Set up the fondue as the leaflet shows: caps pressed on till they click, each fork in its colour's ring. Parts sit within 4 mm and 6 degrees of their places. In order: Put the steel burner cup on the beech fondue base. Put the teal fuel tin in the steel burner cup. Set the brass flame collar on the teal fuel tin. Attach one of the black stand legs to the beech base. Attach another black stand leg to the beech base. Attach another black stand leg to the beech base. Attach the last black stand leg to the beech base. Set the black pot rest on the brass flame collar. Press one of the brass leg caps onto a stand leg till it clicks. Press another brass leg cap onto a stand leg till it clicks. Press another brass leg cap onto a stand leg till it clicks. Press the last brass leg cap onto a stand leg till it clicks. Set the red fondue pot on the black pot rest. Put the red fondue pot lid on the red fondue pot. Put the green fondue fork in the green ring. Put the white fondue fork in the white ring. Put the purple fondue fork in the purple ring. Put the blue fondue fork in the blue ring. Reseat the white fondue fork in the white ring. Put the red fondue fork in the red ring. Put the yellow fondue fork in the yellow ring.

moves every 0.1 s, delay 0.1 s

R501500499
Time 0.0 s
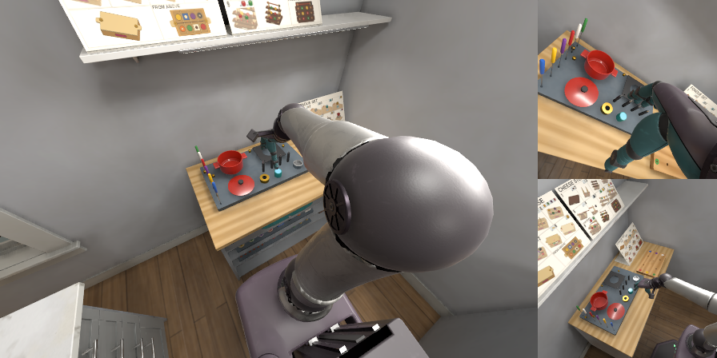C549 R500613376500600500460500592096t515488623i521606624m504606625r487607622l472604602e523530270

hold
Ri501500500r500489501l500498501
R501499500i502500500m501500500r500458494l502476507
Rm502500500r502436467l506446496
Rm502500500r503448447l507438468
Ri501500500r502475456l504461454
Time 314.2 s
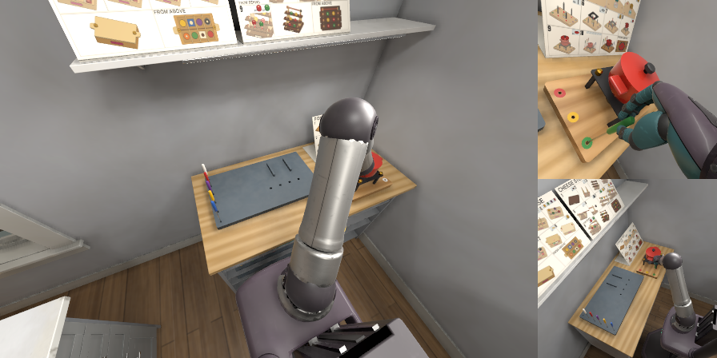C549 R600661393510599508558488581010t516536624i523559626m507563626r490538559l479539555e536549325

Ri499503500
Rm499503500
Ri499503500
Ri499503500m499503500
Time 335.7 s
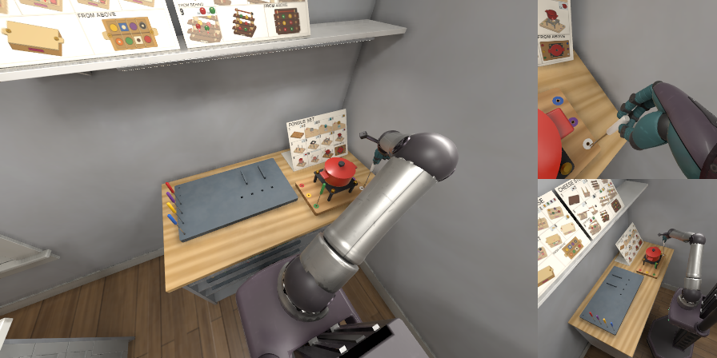C549 R629651409506600504566493574000t514539623i525559626m506549624r490538559l478540552e573560315

hold
R504499491507500502500
R507499484513500504500
R508499483513500504500
hold
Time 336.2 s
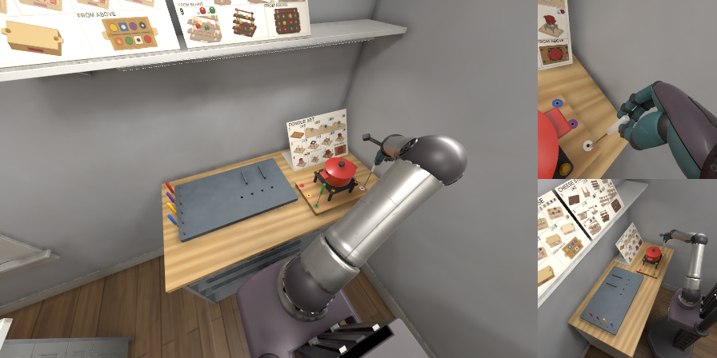C549 R630651406503599511567489574000t514539623i525559626m506549624r490538559l478540552e575560312

hold
R499499499
R499499499
hold
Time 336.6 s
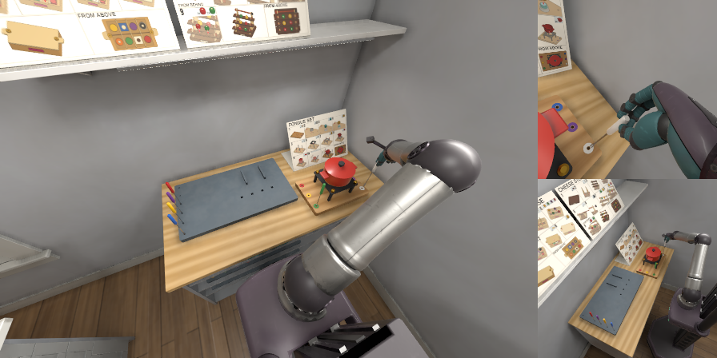C549 R631651405502599517567487573000t514539623i525559626m506549624r490538559l478540552e577559308

hold
R498501499
R497503499
R497505499
R497506499
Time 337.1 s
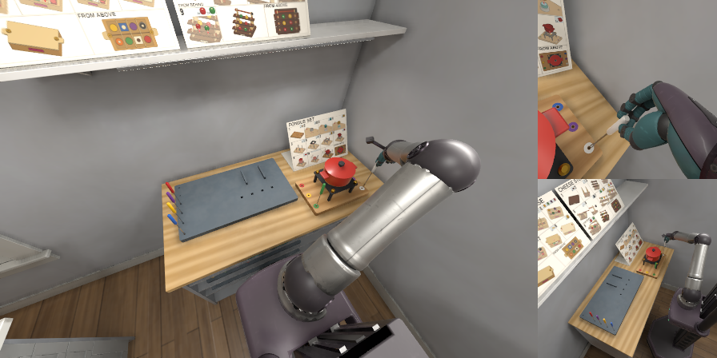C549 R630651405502599517567487573000t514539623i525559626m506549624r490538559l478540552e577559308

R498506499
R499505499
R500505499
R500505499
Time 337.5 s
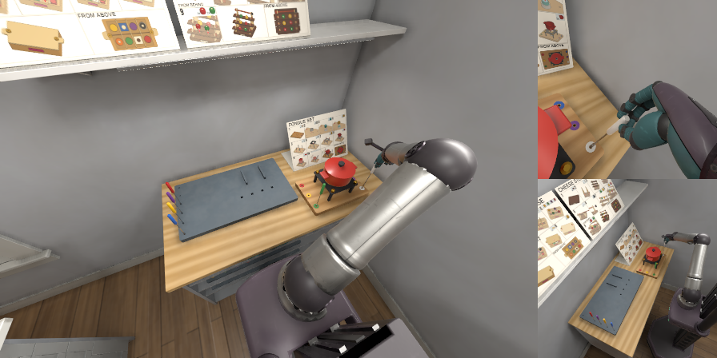C549 R630654405502599516567487573000t514539623i525559626m506549624r490538559l478540552e576560309

R500505499
R499505500501500500500
R499505500
R500506500
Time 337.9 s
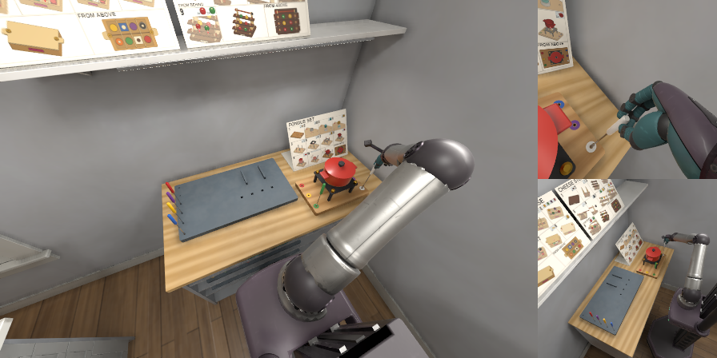C549 R630656405502599517567486573000t514539623i525559626m506549624r490538559l478540552e577560310

R500506500501500500500
R501506499
R500505499501500500500
R500505499
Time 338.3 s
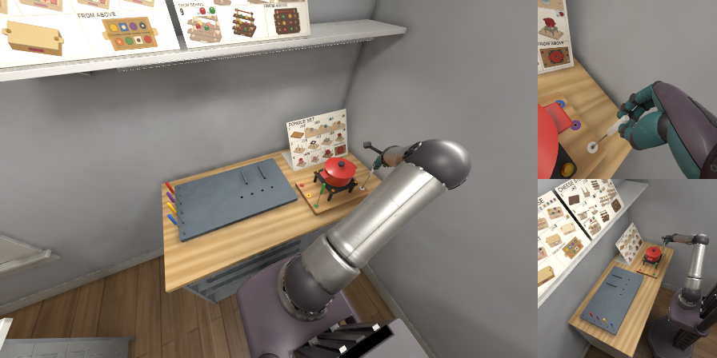C549 R630658406501598518567486573000t514539623i525559626m506549624r490538559l478540552e577561311

R499505499501500500500
R499504499
R499503499
hold
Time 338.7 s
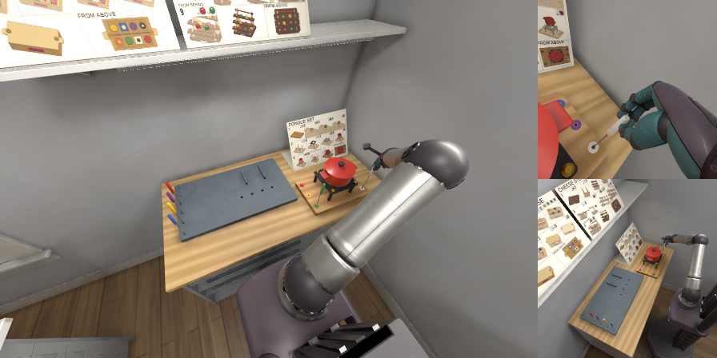C549 R630659406501598519567485573000t514540623i525559626m506549624r490538559l478540552e577562312

R499499499
hold
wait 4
R500499499t500501500i500502500m500503500
Rt500501500m501503500
